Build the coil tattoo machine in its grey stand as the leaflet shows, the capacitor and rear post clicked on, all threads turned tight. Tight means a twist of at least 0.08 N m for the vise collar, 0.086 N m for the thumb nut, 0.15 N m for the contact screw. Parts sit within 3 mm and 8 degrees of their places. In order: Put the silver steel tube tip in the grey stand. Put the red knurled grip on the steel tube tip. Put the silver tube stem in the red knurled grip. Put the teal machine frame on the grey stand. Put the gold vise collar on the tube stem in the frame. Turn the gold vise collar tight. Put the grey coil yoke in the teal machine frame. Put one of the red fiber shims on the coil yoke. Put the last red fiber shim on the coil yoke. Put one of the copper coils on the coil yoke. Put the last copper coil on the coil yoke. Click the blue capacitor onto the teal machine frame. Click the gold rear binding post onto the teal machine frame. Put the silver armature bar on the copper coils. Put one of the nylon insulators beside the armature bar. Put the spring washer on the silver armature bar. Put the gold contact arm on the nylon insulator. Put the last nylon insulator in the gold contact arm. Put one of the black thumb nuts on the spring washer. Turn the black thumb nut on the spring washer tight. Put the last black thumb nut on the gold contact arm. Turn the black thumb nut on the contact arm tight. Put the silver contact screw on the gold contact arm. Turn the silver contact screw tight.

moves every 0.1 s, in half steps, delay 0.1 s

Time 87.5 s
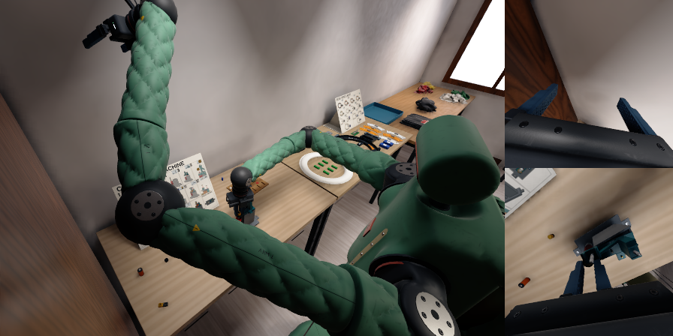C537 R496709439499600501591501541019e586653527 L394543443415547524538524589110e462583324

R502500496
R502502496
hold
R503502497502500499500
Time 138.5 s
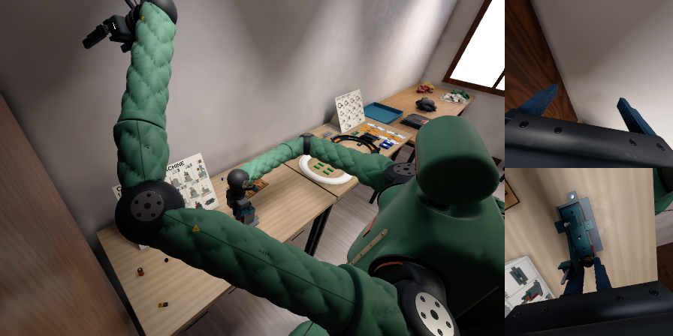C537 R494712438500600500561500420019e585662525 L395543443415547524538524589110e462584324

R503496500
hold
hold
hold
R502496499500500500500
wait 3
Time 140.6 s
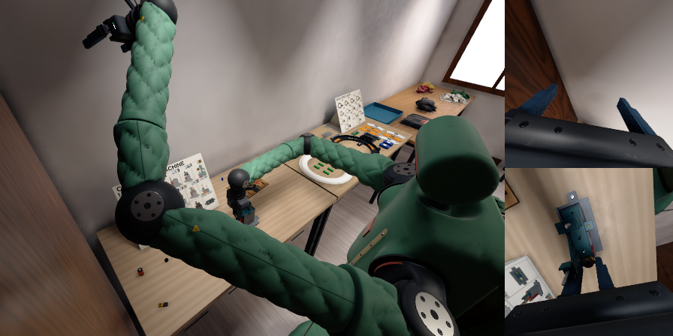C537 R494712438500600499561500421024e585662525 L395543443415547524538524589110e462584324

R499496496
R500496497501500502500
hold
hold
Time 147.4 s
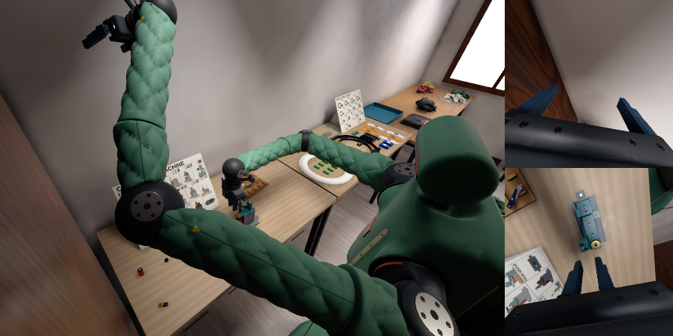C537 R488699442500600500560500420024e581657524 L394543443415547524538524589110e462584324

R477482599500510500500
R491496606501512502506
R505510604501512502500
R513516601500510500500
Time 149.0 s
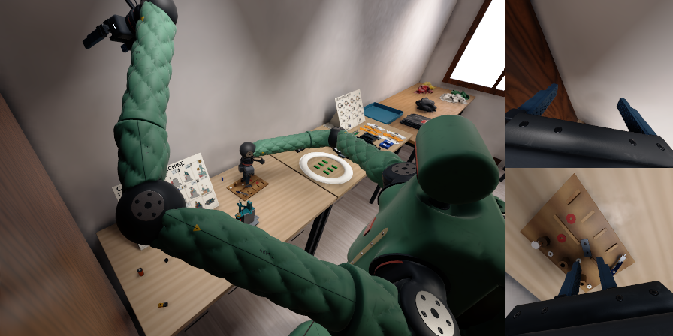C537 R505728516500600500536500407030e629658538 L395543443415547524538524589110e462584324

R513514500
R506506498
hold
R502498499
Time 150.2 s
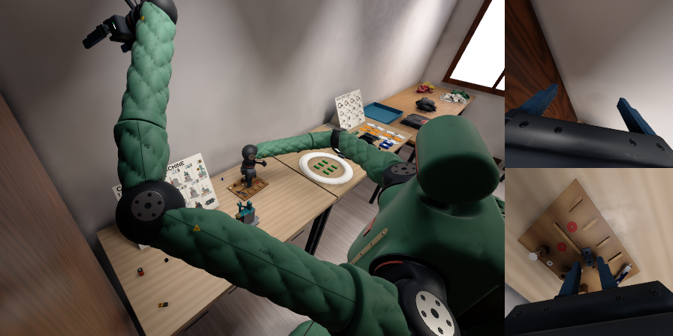C537 R506731517500600501536500407030e630659538 L395543443415547524538524589110e462584324

R500520497
R500514497
R502508496
R502504496
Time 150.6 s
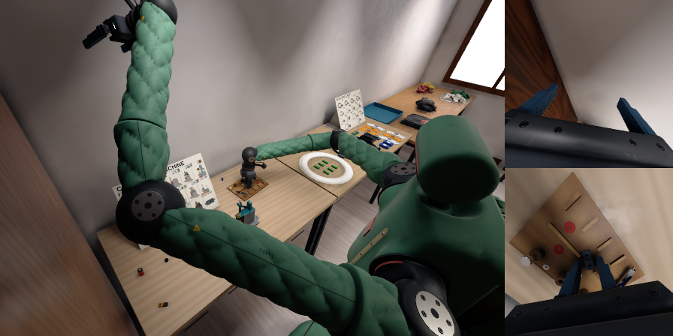C537 R506735517500600500536500407030e630660538 L395543443415547524538524589110e462584324

hold
hold
R502496499500500500480
hold
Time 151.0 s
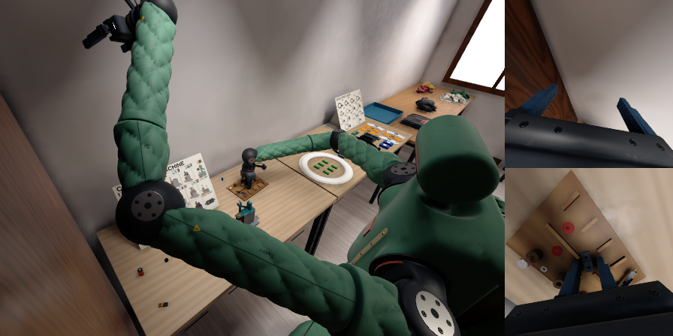C537 R506736517500600500536500407030e630661538 L395543443415547524538524589110e462584324

hold
R500496497
hold
hold
R500478497503500500494
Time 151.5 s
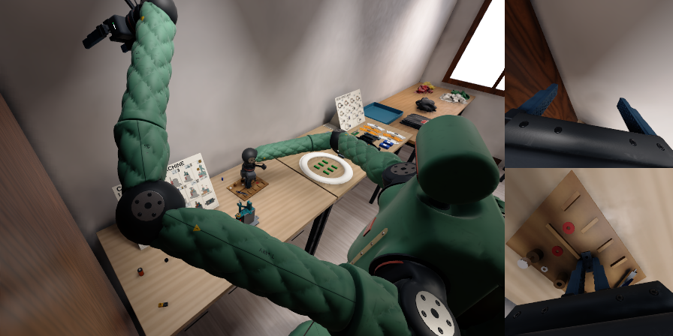C537 R506736517500600500536500407015e630661538 L395543443415547524538524589110e462584324

R502462493503498500500
R508462472500490500500
R517470448500480500500
R523478427500470500500
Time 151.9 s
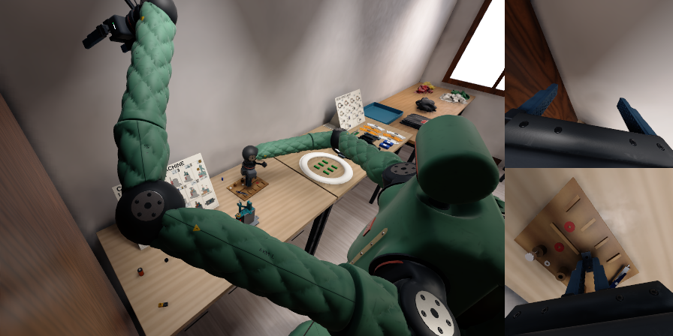C537 R507731515499600500539501408015e631659538 L395543443415547524538524589110e462584324

R527488413499460498500e490498500
R527500410499456498500
R526506412500458500500
R525514423500466500500
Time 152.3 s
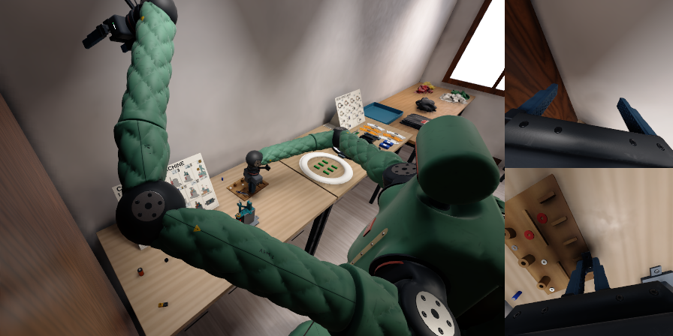C537 R512729497499600500563501422015e631658539 L395543443415547524538524589110e462584324

R521518437500474500500
R513518456499484498500
R510518471499492498500
R506512482
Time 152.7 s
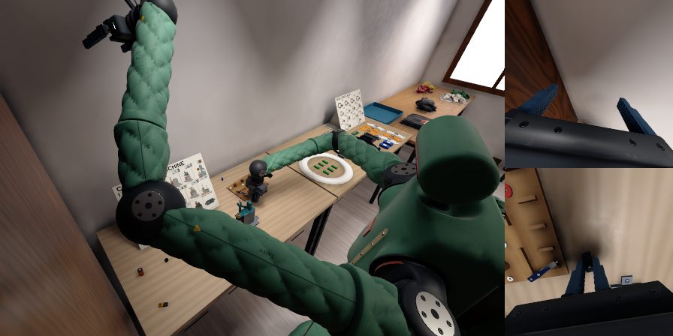C537 R516733484500600500577501436015e630661538 L395543443415547524538524589110e462584324

R501504492
R500500497
hold
hold
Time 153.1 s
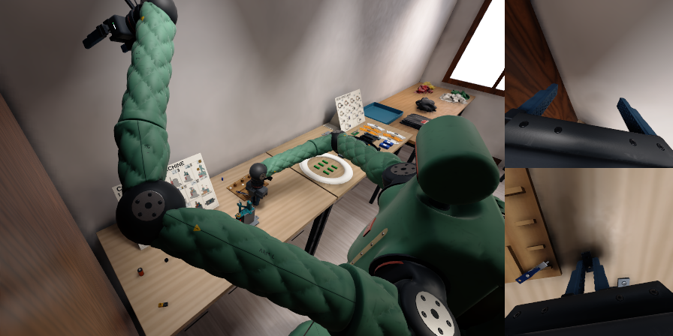C537 R517735482500600500578500437015e629662537 L395543443415547524538524589110e462584324

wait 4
R500498497
R502504496
R503508497
R502508499
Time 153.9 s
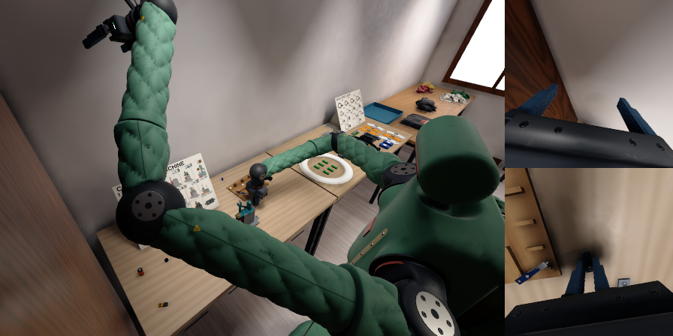C537 R517736482500600500578500437015e629662537 L395543443415547524538524589110e462584324

R500506497
R500504497
hold
hold
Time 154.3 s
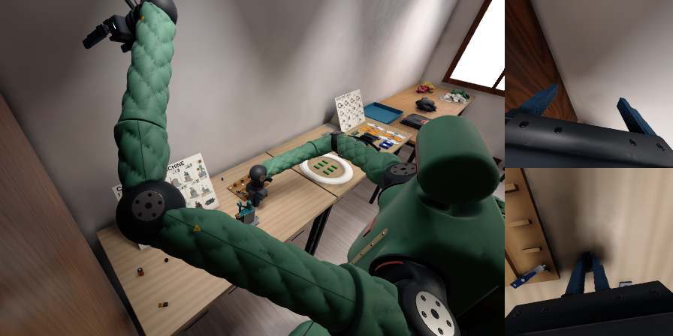C537 R517738482500600500578500437015e629663537 L395543443415547524538524589110e462584324

R503498497501500502510
hold
hold
R500496497
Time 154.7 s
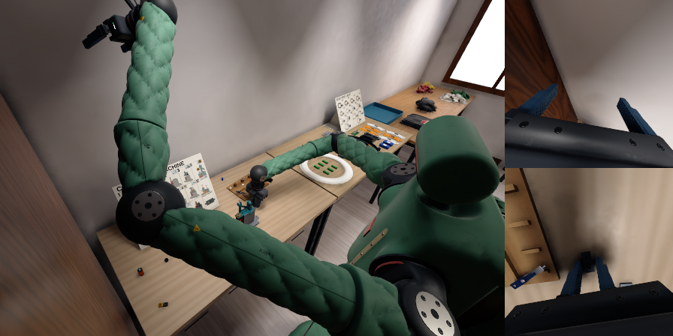C537 R517738482499600500578501437025e630663537 L395543443415547524538524589110e462584324

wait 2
R500486497
R500476497500498500500
R502476496500482500500
R502486496502462499500
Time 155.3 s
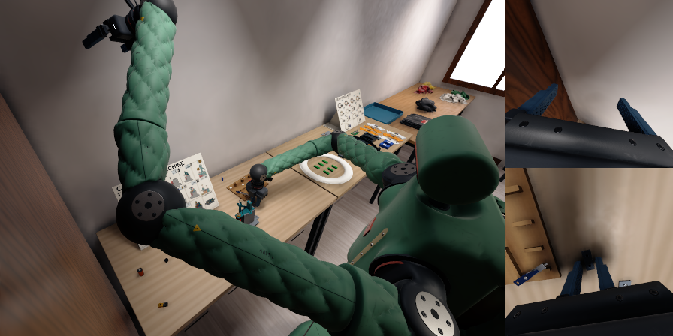C537 R517736482499600500578501438025e630662537 L394543443415547524538524589110e462584324

R503490497502448499500
R503492497500438500500
R502494496500436500500e488490502
R502494496500434500528
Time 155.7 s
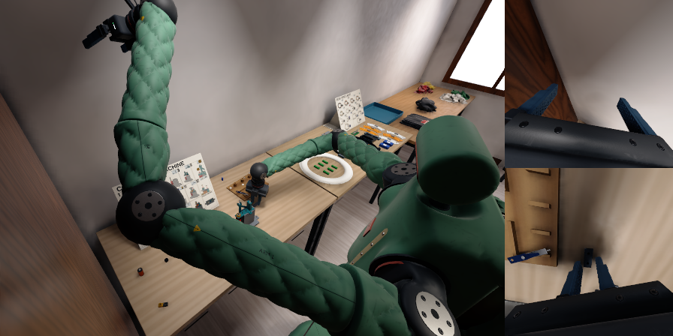C537 R518734482499600500595501470025e630661538 L394543443415547524538524589110e462584324

R502492496500436500500
R505494496502436499500
R505494496502444499500
R503496495500456500500
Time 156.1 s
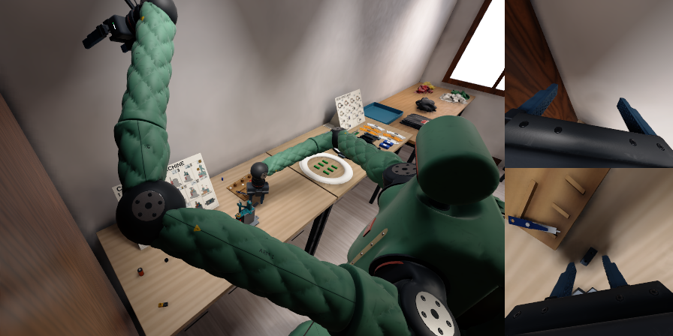C537 R518733482499600501598500520053e629658538 L395543443415547524538524589110e462584324

R503496495500466500500
R502496496500476500500
R502496496500486500500
hold
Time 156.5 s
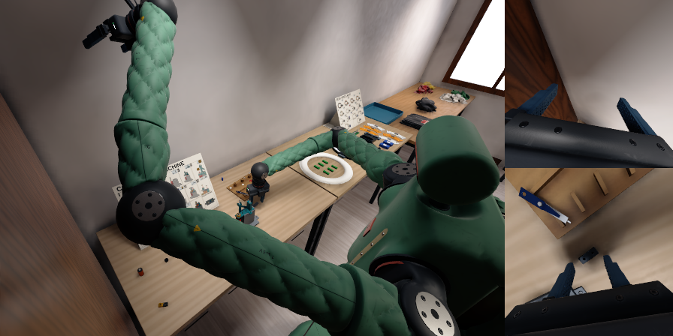C537 R518733481499600500589500545053e629657539 L395543443415547524538524589110e462584324

hold
R502498499500500500500
hold
hold
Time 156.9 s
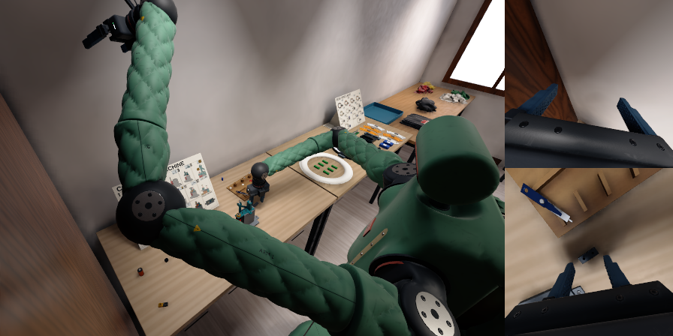C537 R519733481499600500588500547053e629657539 L395543443415547524538524589110e462584324

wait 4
R502506496
R502516496
R500518497
R500514497
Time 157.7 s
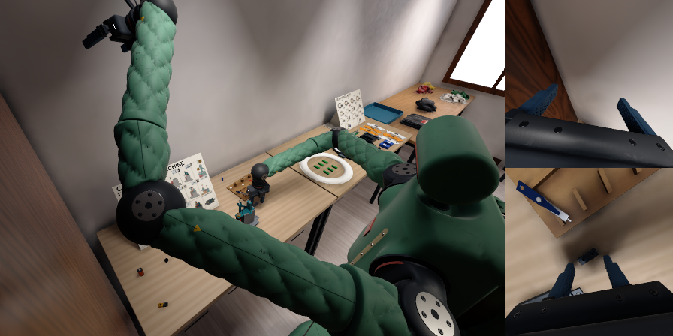C537 R519735481500600500588500547053e629658538 L395543443415547524538524589110e462584324

R500508497
R502504499
R502502499
hold
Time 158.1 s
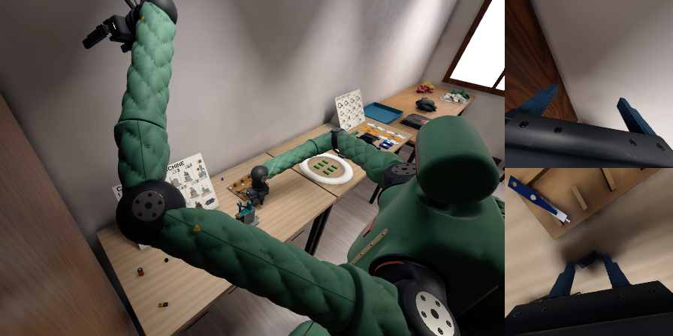C537 R518738481499600500588500547053e629659538 L395543443415547524538524589110e462584324

R502498496500500500486
hold
hold
R500498497
